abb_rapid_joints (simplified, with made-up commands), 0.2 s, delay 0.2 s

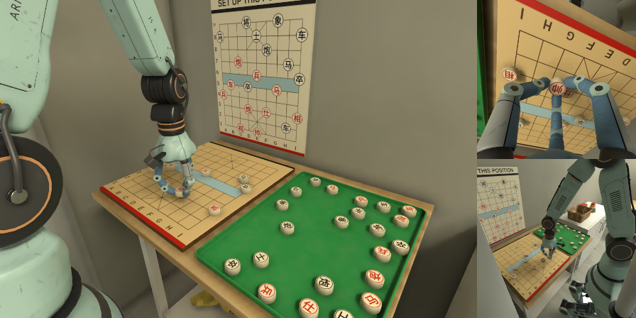R joints -10 10 134 -5 25 -57, 308 56 63, 0 -1 -100, 31 95 -1, 26, tips 0 -20 147, 20 11 146, -17 10 147. Torso joints 189. Base. Camera -104 -380 413, 76 49 -43, 52 -85 -4
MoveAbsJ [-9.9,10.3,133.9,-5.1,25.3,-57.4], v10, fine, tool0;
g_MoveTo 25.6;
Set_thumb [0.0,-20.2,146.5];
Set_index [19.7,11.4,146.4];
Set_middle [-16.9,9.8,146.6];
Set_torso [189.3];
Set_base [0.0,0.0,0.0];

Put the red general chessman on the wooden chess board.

MoveAbsJ [-22.5,11.1,137.0,-9.5,22.3,-33.8], v300, fine, tool0;
g_MoveTo 10.8;
Set_thumb [0.0,-15.4,144.7];
Set_index [14.7,8.4,144.4];
Set_middle [-11.2,6.4,144.1];
